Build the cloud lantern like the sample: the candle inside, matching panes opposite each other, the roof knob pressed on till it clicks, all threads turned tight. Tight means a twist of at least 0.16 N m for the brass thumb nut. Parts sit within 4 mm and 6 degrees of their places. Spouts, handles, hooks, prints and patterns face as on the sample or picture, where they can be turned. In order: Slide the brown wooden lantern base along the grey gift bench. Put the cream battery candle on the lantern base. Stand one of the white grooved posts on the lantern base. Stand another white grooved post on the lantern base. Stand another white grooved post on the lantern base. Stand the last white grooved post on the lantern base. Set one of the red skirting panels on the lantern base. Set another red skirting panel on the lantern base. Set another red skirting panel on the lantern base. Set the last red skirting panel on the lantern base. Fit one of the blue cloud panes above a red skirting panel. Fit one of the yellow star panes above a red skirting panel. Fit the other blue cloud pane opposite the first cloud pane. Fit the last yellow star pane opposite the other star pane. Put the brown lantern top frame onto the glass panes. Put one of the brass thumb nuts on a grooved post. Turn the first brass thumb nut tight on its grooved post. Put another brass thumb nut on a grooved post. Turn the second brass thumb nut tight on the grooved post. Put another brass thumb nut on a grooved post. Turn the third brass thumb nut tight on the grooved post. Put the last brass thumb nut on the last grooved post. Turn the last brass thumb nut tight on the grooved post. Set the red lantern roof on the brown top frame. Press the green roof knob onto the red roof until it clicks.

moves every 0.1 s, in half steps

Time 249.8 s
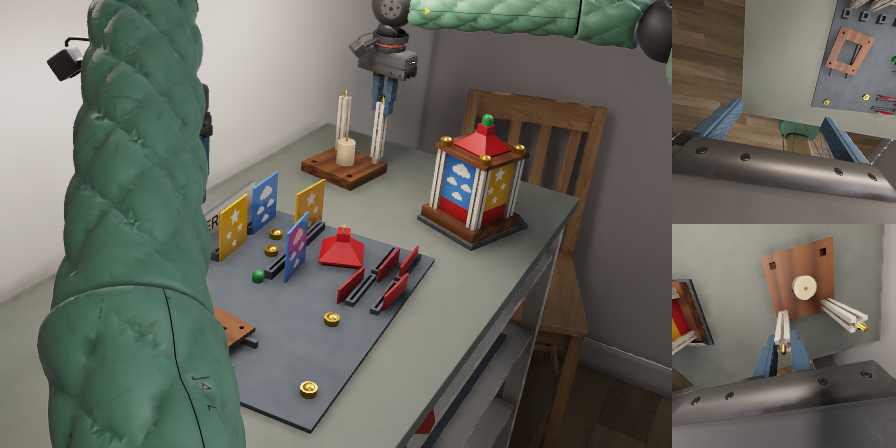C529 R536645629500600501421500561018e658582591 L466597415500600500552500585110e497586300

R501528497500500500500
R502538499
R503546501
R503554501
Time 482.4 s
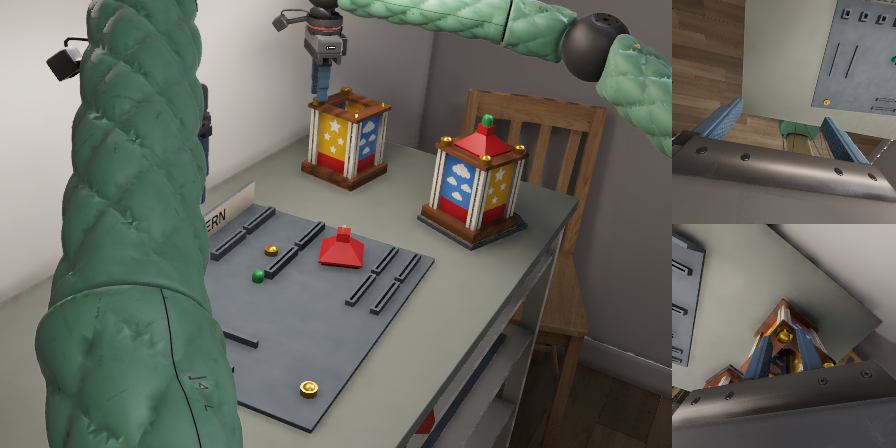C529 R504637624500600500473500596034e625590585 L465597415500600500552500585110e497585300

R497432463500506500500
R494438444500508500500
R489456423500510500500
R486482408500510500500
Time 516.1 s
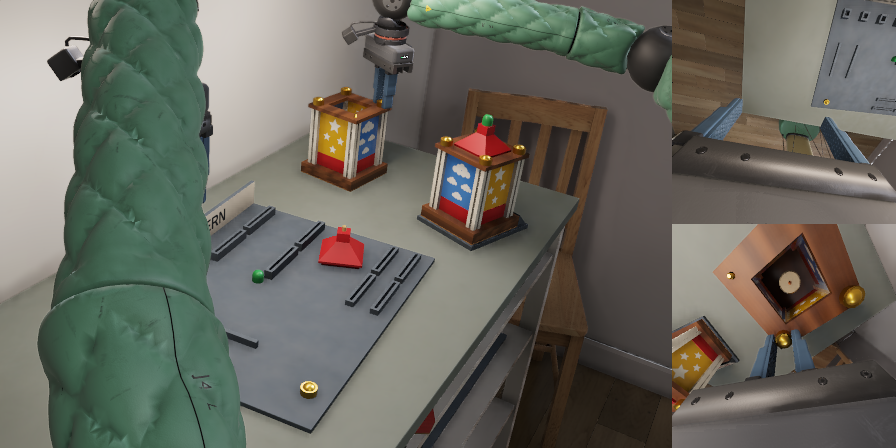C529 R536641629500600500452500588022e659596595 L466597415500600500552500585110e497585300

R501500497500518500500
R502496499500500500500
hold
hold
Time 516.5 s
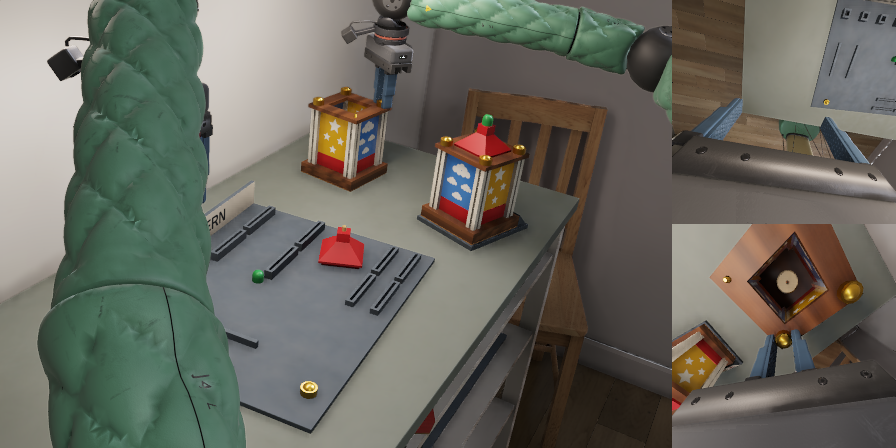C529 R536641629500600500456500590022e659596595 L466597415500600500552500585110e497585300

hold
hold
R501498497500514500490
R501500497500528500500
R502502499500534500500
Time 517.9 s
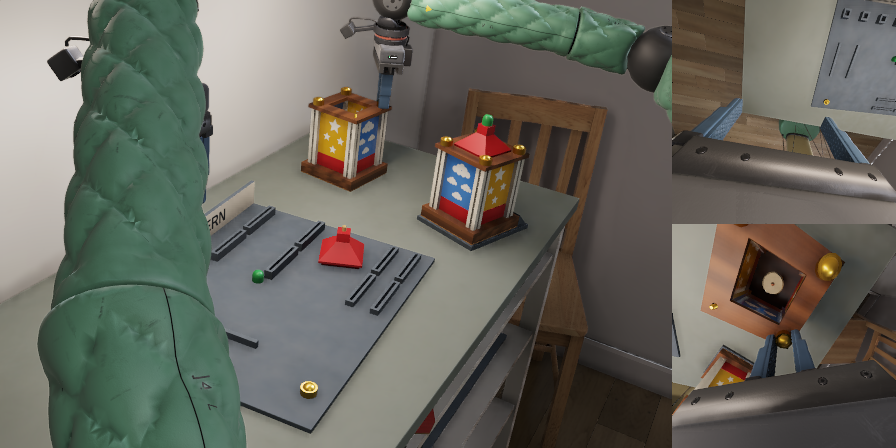C529 R536641629500600501499499600022e659596595 L466597415500600500552500585110e497585300

Re482500498
hold
hold
R502504499500516500500
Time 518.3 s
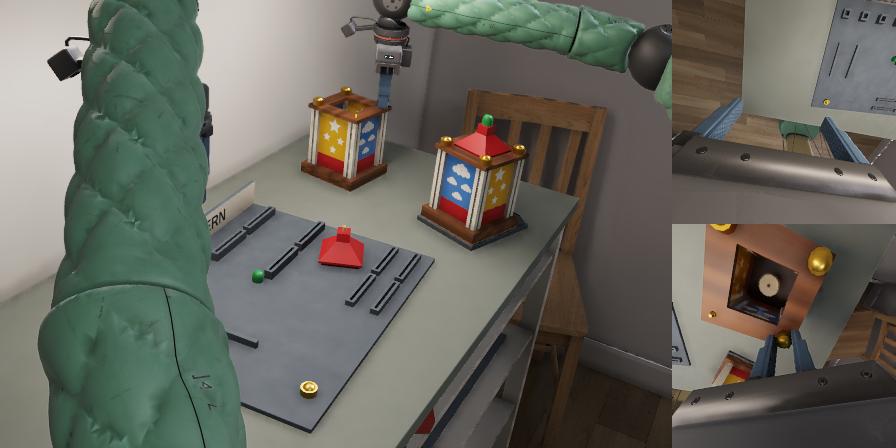C529 R536641629500600501505499600022e659596595 L466597415500600500552500585110e497585300

R502504499500528500500
R502504499500520500500
R502504499500508500500
hold
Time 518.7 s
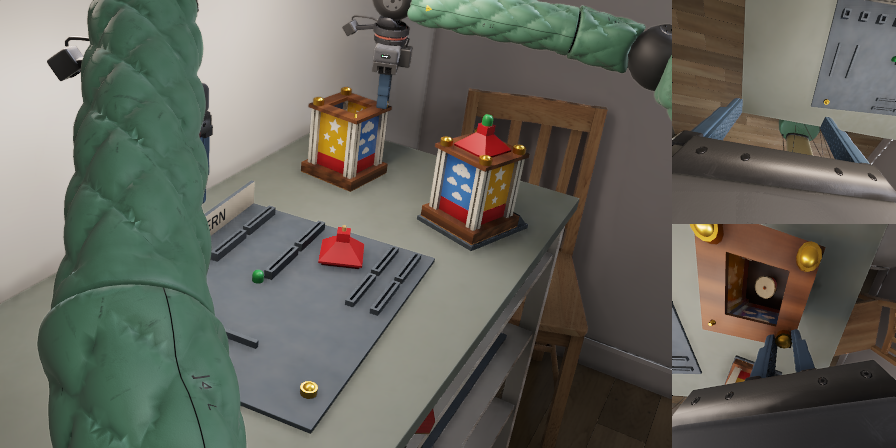C529 R536641629500600500517500598022e659596595 L466597415500600500552500585110e497585300

hold
R502500499
R502498499500502500512
R502496499
hold
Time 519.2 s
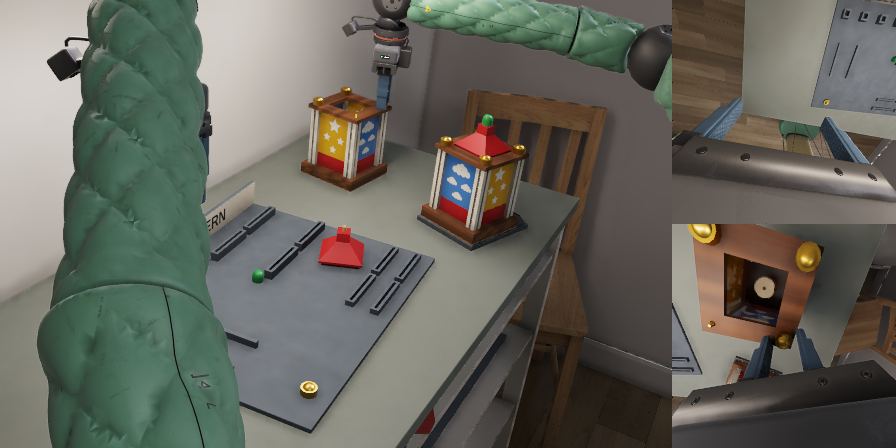C529 R536642629500600500518500598034e659596595 L465597415500600500552500585110e497585300

hold
hold
hold
hold
hold
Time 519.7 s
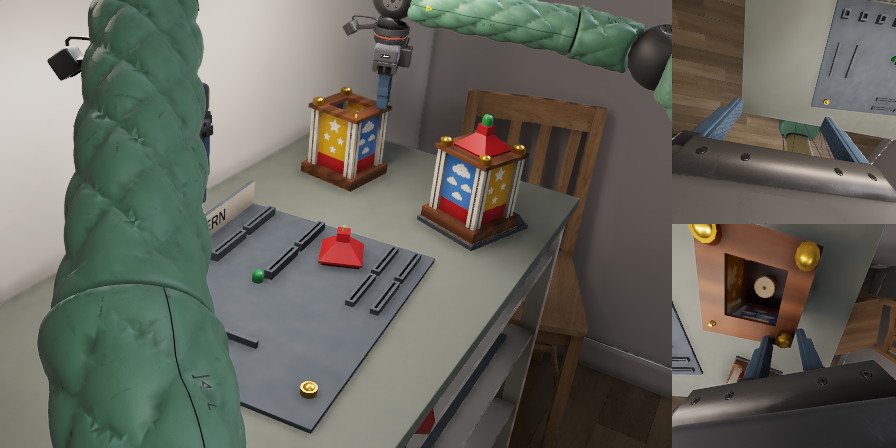C529 R536641629500600500518500598034e659595595 L466597415500600500552500585110e497585300

R501488497
R501474497
R500452490500498500500
R499432481500496500505
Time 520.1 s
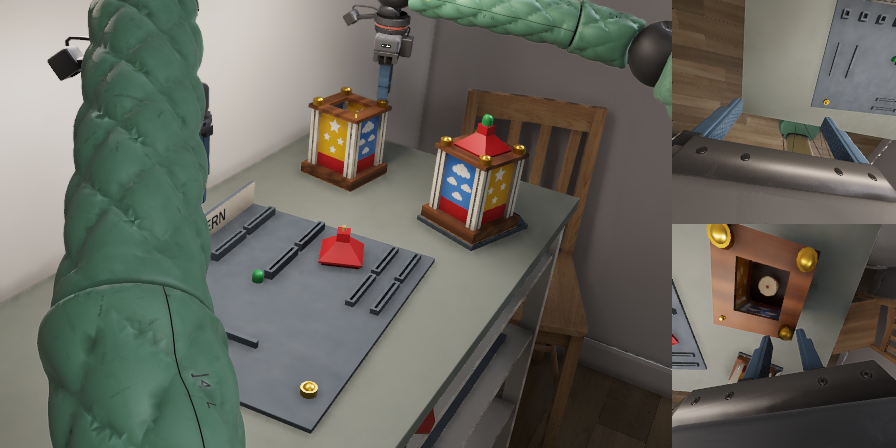C529 R536634627500600500517500599034e659594595 L466597415500600500552500585110e497585300

R496424462500494500500e476470490
R494426441500492500500e478466489
R491440422500490500500
R487456405500490500500
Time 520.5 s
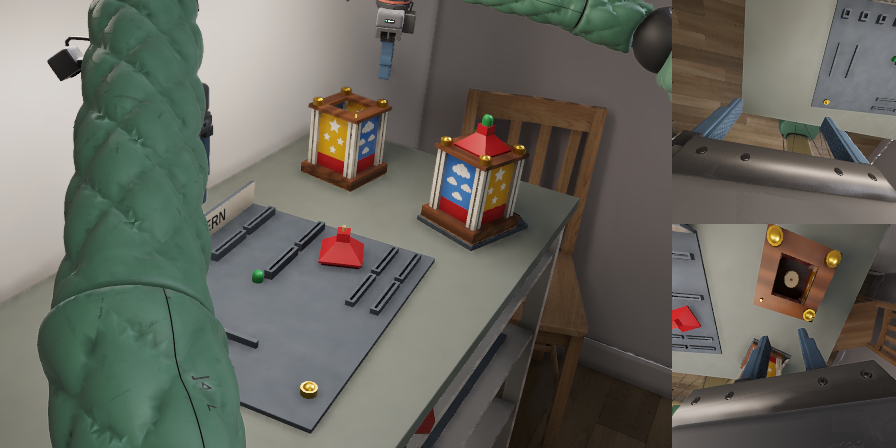C529 R534620614500600501511499599039e658587593 L466597415500600500552500585110e497585300

R485474396499490498500
R484486395500490500500
R486496394500490500500e474492494
R486504394498490501500e471492493
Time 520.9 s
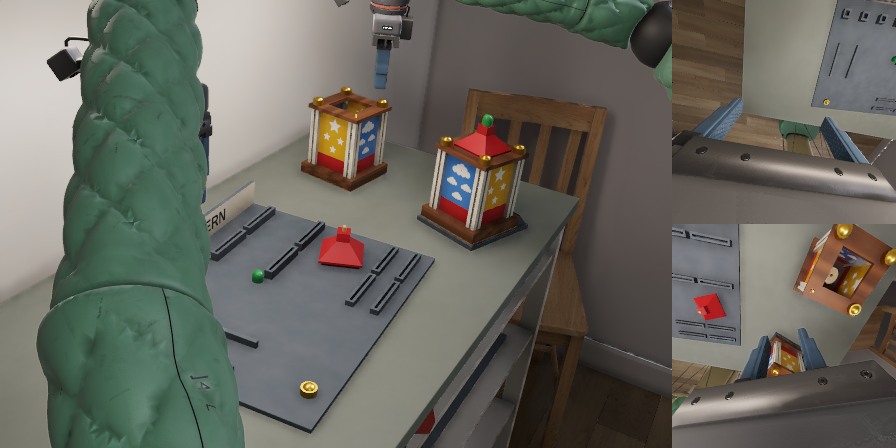C529 R530618591500600501503499600039e656584592 L466597415500600500552500585110e497585300

R486508394497490499500e467496494
R486514391499490498500e462502494
R486516394500490500500e458500492
R486520394498490501500e456502491
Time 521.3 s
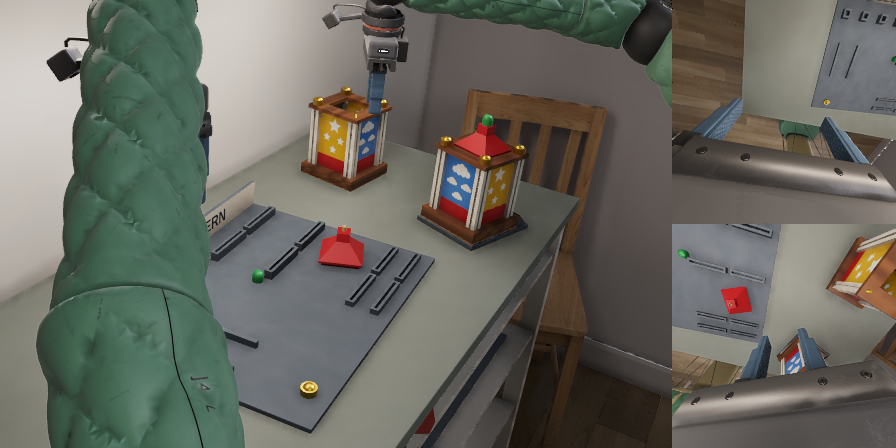C529 R527622567500600501496499600039e651583591 L465597415500600500552500585110e497585300

R487520395498492501500e454500490
R487522398498492501500e449500489
R485524396500490500500e445500487
R487524398500490500500e441502484
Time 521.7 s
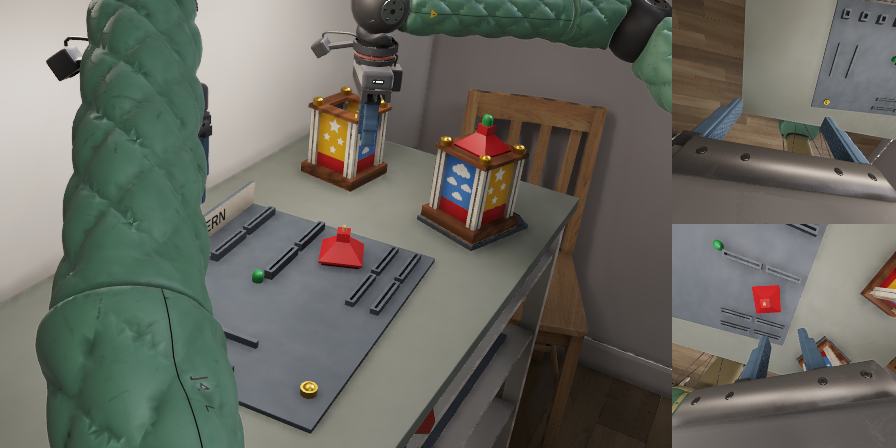C529 R523628545500600501489499599039e643582589 L465597415500600500552500585110e497585300

R487528395498490501500e440502483
R488530397498490501500
R488530400498490501500
R487532402499490498500
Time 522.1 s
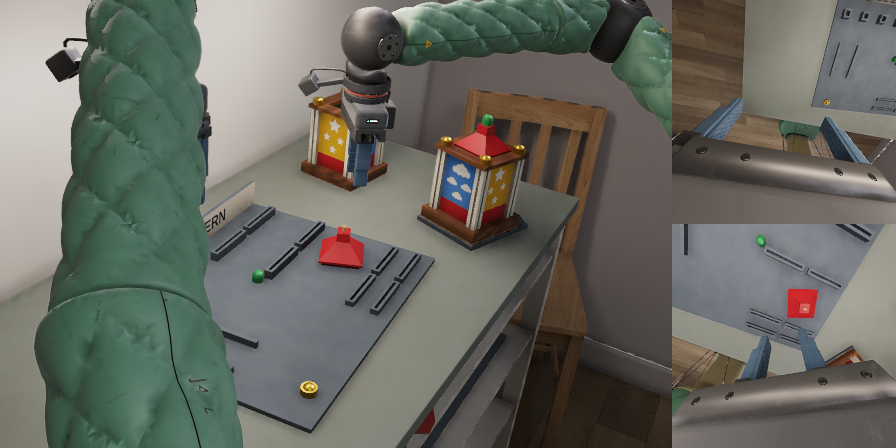C529 R520635522500600501481499598039e632581585 L465597414500600500552500585110e497585300

R488532400499490498500
R487532402498490501500e429504471
R488534400498490501500
R489534401500492500500
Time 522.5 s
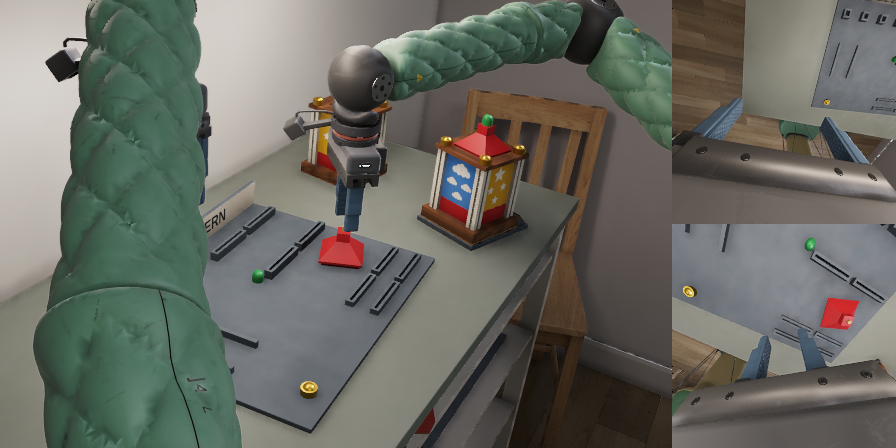C529 R516643500500600500474500597039e617581579 L465597414500600500552500585110e497585300

R488538400500490500500
R487538402498490501500
R489538401498490501500e424514455
R488538404498490501500e422514449
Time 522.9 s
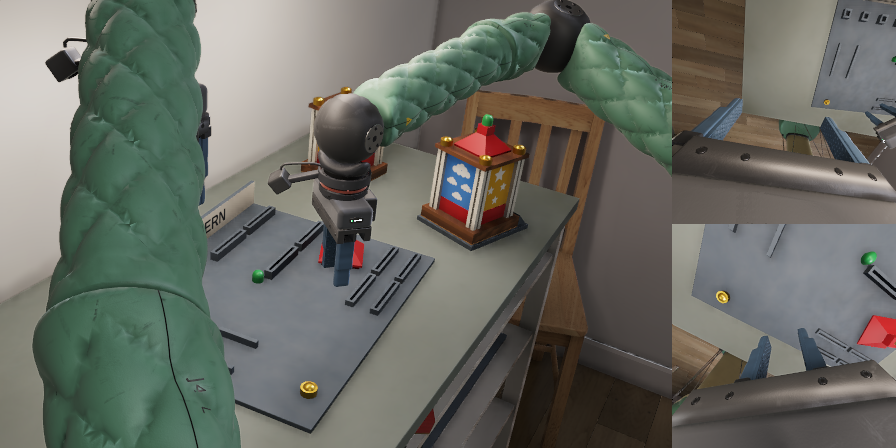C529 R513652478500600500467500594039e602583570 L465597415500600500552500585110e497585300

R488540404500492500500e422522449
R488544404498492501500e423528446
R489546406498490501500e426526444
R489544416499490503500
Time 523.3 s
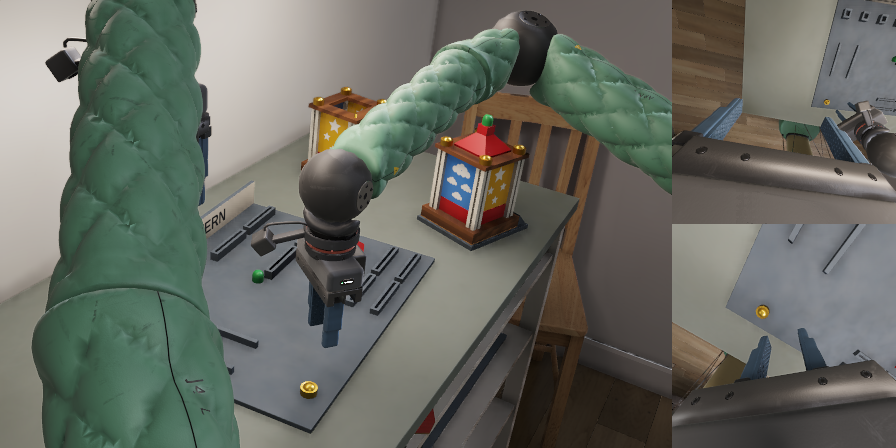C529 R510662457500600500460500592039e586586558 L465597414500600500552500585110e496585300

R492544435500492500500
R497542453500494500500
R500530478
R503520493498498501500
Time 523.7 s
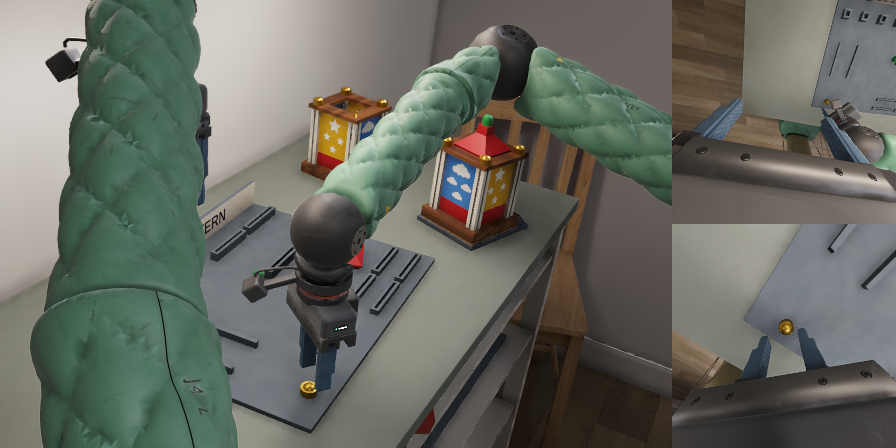C529 R509670449500600500457500590039e578591552 L465597415500600500552500585110e496585300

R503508501
R503500501
hold
hold
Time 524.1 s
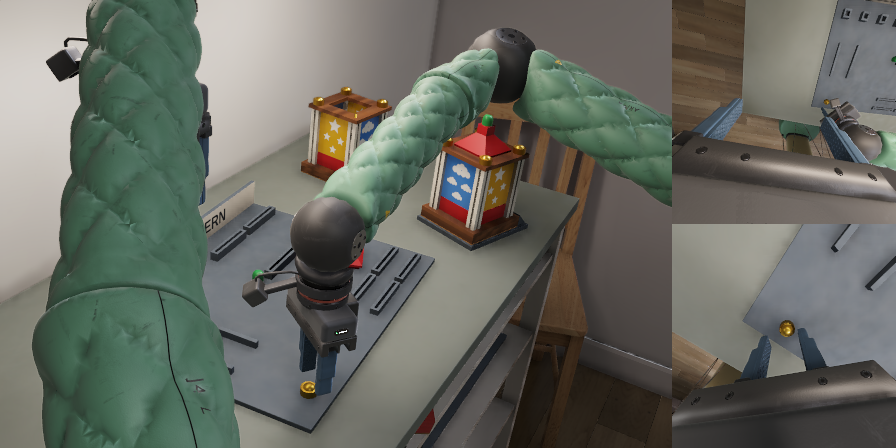C529 R509671449500600500456500590039e577592552 L465597414500600500552500585110e496585300

hold
hold
R502498503
hold
R504498502
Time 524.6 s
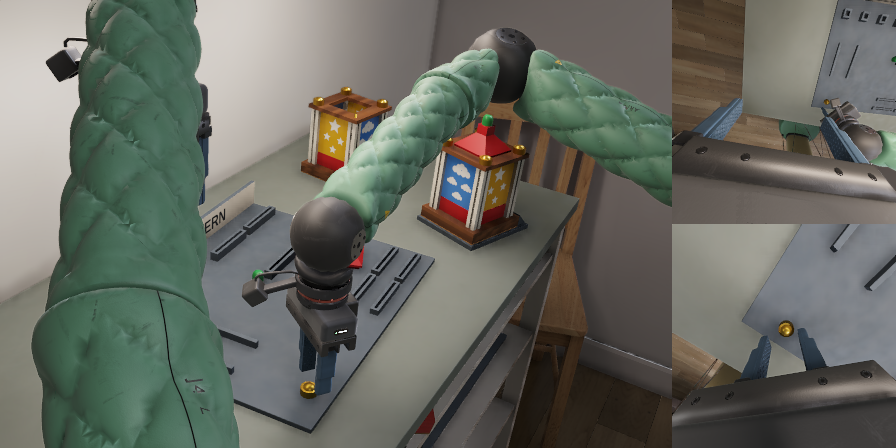C529 R509672449500600500457500590039e578592552 L465597415500600500552500585110e496585300

hold
R503496501
hold
R501498502
R497502502
R494510502
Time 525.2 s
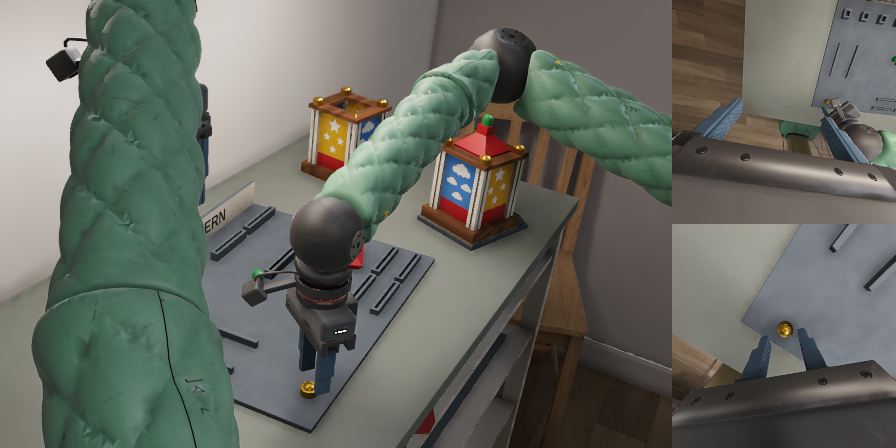C529 R508672449500600500456500590039e578592552 L465597415500600500552500585110e496585300

R496520501500502500500
R500522500
R503518501
R503508501
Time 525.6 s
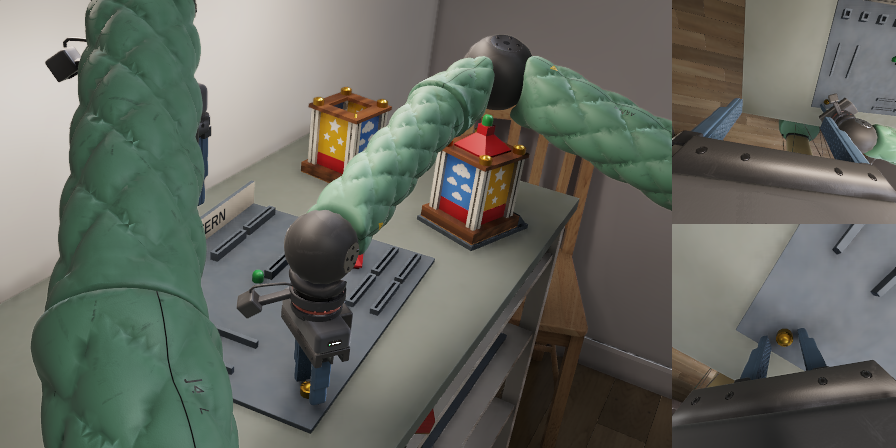C529 R507677449500600500457500590039e576595552 L465597415500600500552500585110e496585300

hold
hold
R503498501501500502478
hold
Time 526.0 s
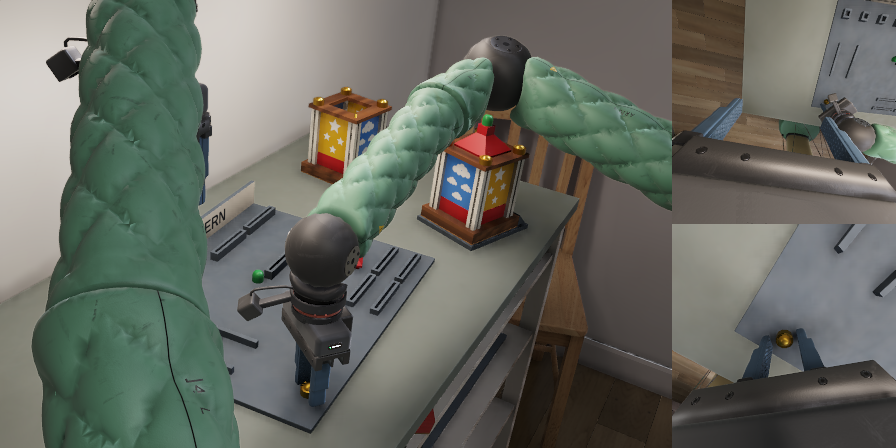C529 R507677449500600500457500590024e576595552 L465597415500600500552500585110e496585300

hold
hold
hold
R503496501500500500495
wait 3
R502486503500498500500
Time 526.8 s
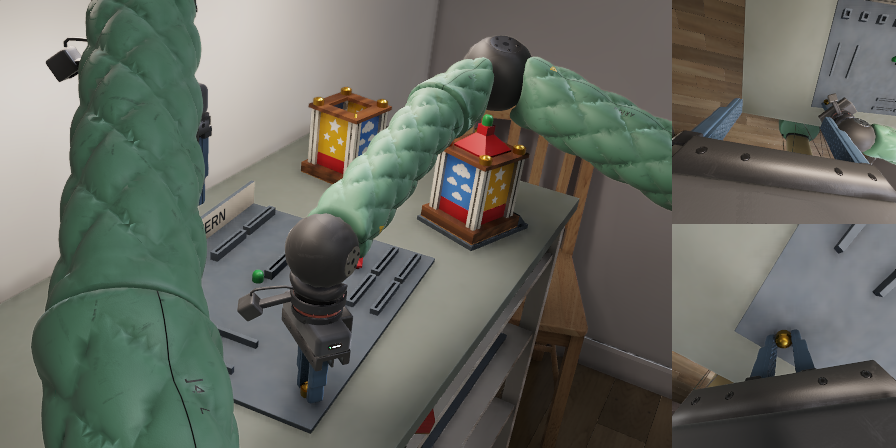C529 R507677449500600500457500590022e576595551 L465597415500600500552500585110e496585300

R503476508500494500500
R506462523498486501500
R507452539498478501500
R508446562500470500500
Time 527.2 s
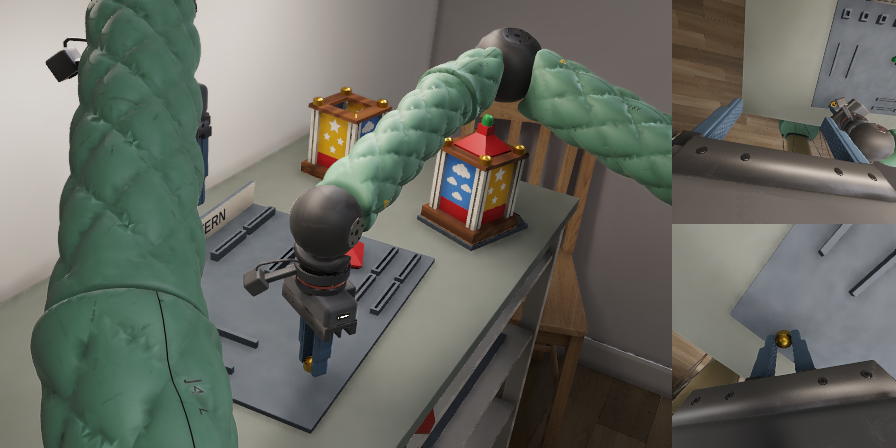C529 R508669456499600500446500584022e581593555 L465597415500600500552500585110e496585300

R509448578502464499500e544490540
R511452584500464500500e548496542
R511454587500464500500e552500545
R511460587500464500500e550506541
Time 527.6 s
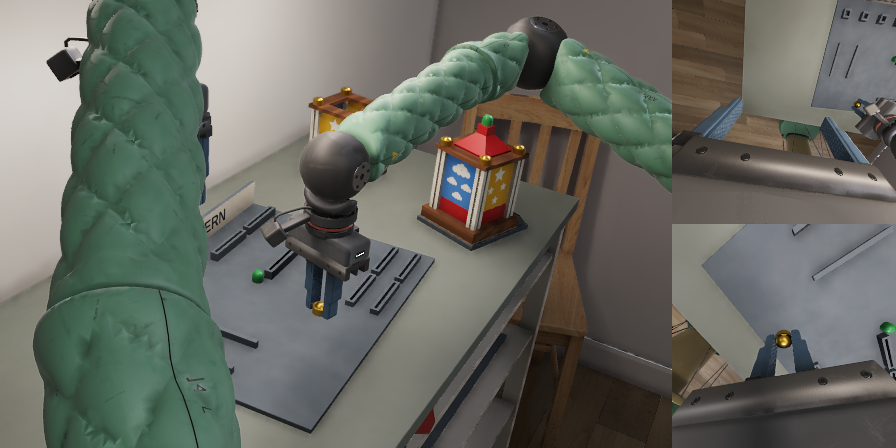C529 R509659474500600500425500566022e593590566 L465597415500600500552500585110e496585300

R510460590500462500500e551506540
R510462590500462500500e548506535
R511462591502462499500
R511464591502464499500
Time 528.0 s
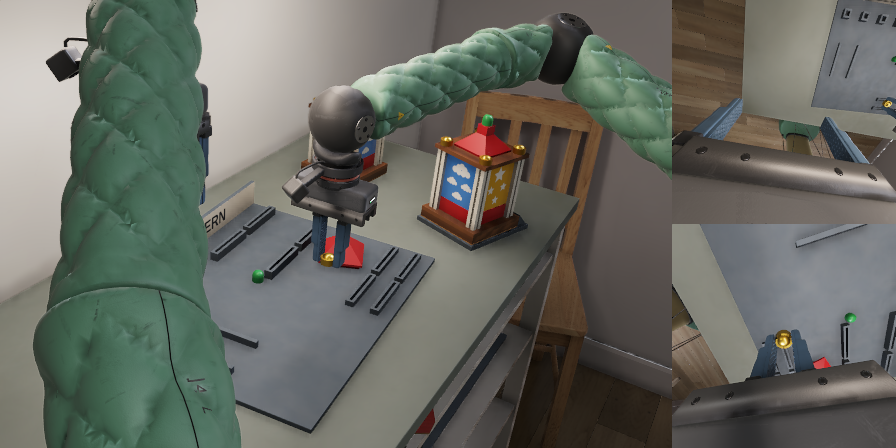C529 R511651494500600500409500542022e606590575 L465597415500600500552500585110e497585300

R511466591500464500500
R511466591500462500500
R511468591500462500500e543508524
R510468590500462500500e541504521
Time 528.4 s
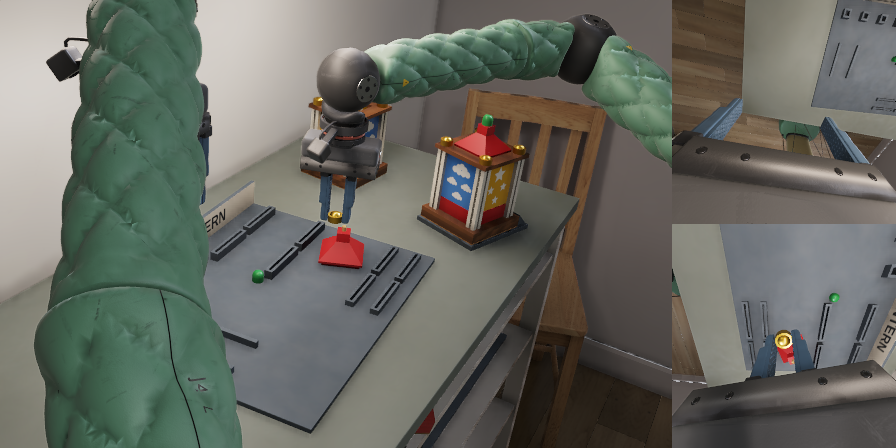C529 R513644514500600499401500515022e618591582 L465597415500600500552500585110e497585300

R511468591501462502500
R511470591501464502500
R511470591500464500500
R511470594502462499500
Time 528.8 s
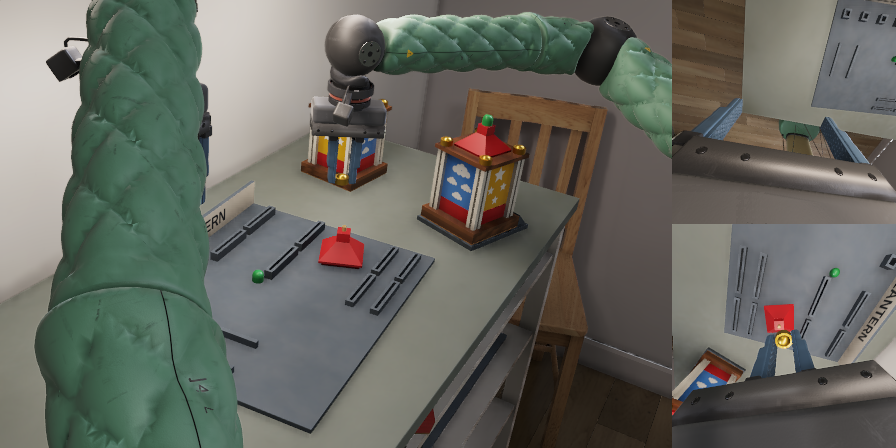C529 R515638534500600499401500487022e629592587 L465597415500600500552500585110e497585300

R511472594502462499500e527506511
R512472593500464500500e526502509
R512472593501464502500
R512474593501462502500
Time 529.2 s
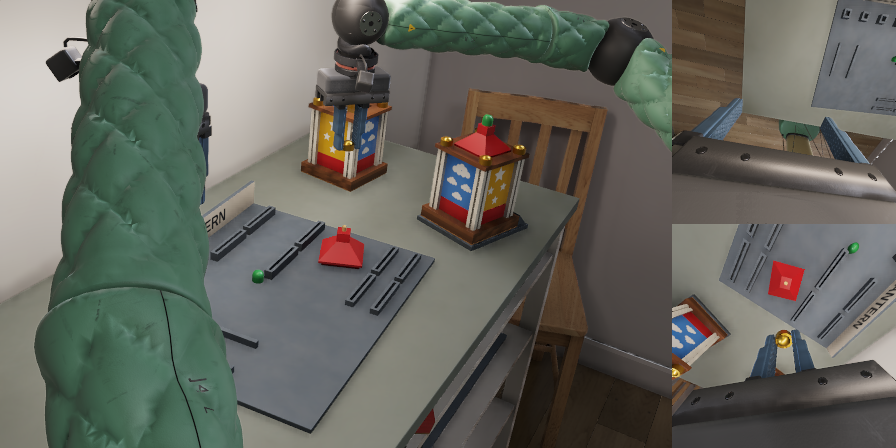C529 R517632557500600500410500456022e639593591 L466597415500600500552500585110e497585300

R511476591500462500500
R511474594500462500500
R512476596502464499500
R512478593503464501500e504504502
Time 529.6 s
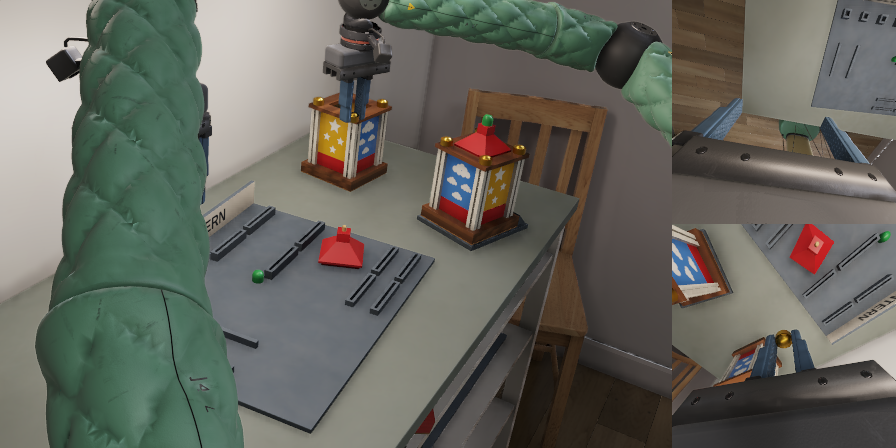C529 R519628575500600500424500435022e642595592 L465597415500600500552500585110e497585300

R511480594501462502500e503500501
R511482591500462500500
R512484593500464500500
R511490594501464502500
